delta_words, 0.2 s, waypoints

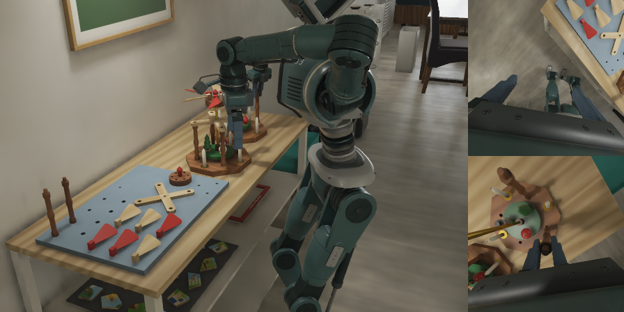R 89 668 2083, -10 99 13, 77 0 63, 20. L -9 455 1095, 0 100 0, -13 0 99, 110. Base. Camera 1613, -1 42 91, 100 3 0

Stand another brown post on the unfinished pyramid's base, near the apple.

R left 1 down 1 away 1 close 20 B500500500
